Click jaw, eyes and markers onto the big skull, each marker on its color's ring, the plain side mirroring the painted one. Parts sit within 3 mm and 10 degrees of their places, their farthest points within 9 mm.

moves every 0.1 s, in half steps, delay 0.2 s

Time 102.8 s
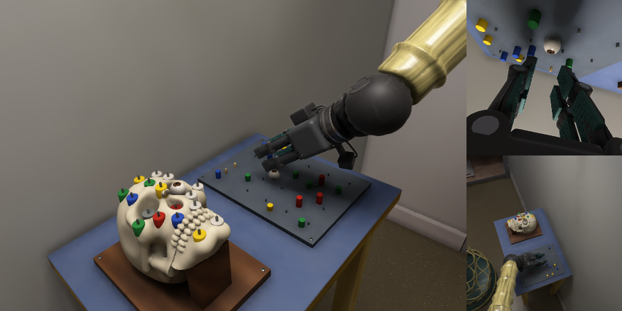C533 R520586386443564552432500426031e644479388

hold
hold
hold
R498510499
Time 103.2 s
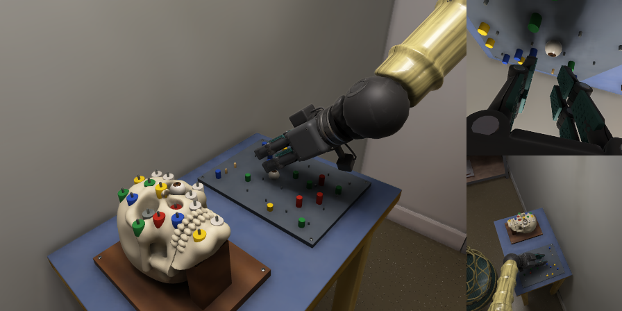C533 R520587387445564553431500428031e643478388

R497520501
R497522501
R500516500
R500508500
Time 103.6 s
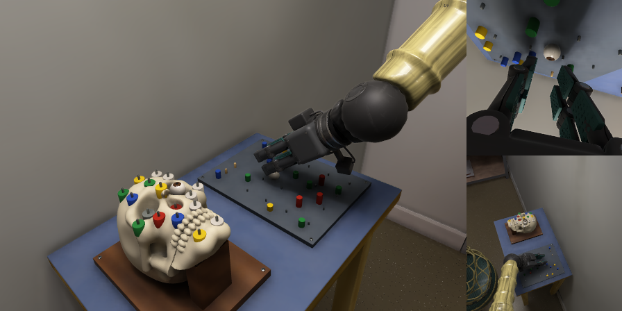C533 R519589387445565553431500428031e642480389

hold
hold
R501500498500500500486
Re499498497
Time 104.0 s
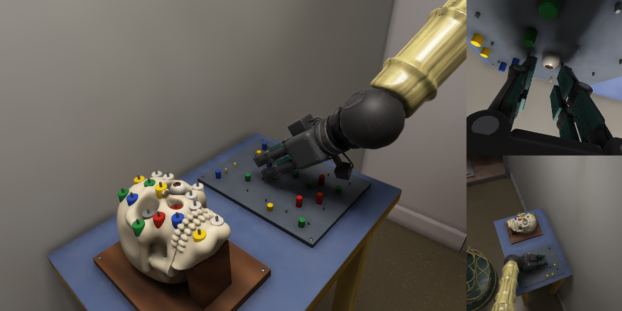C533 R519591387445565553431500428031e641482391

hold
hold
R498498499
R498488499500502500496
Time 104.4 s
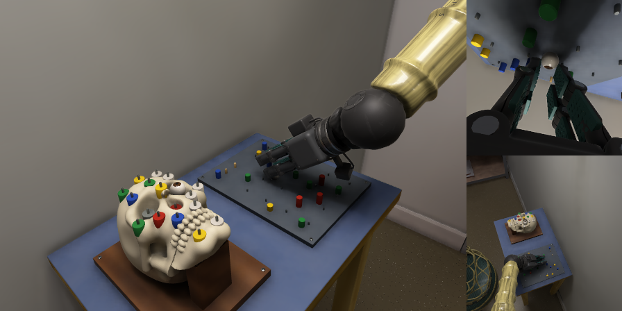C533 R520591387445565553431500428021e641481390

R498474499500504500500
R493452491500512500500
R486432483500520500500e466438463
R472420468500526500500e438420452
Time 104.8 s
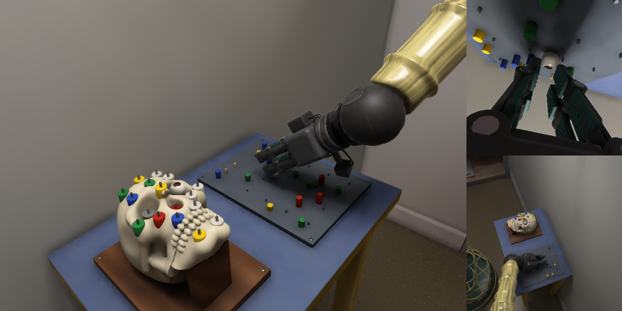C533 R519588387446564554430500429021e641479389

R461416453500530500500e420416444
R452418445501530498500
R449424441501530498500
R445430435502530501500
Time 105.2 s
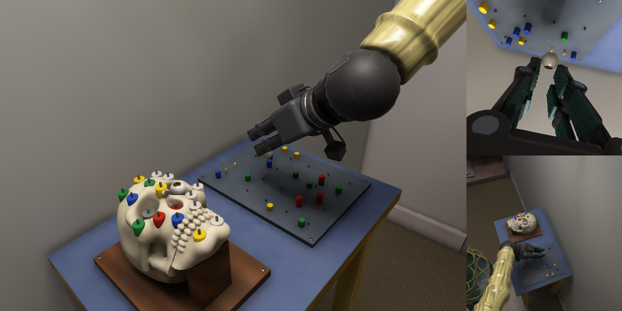C533 R514572380456564562418500443021e630464379

R442434432502530501500
R439442428500530500500e403456432
R438448426500528500500e405466433
R437454425500528500500e402472429
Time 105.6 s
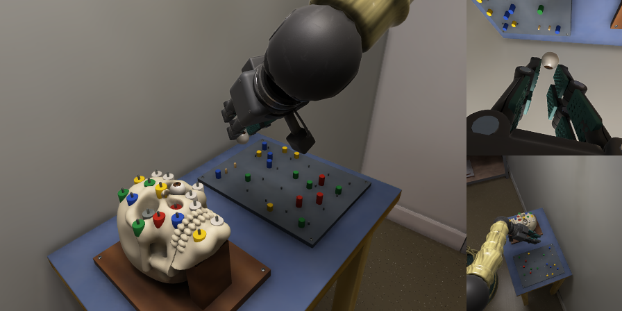C533 R503556366472564571407500463021e608449363

R435460424500530500500e401478427
R434472421500530500500e396488427
R434484421500528500500e394500428
R438506426500528500500e396512433
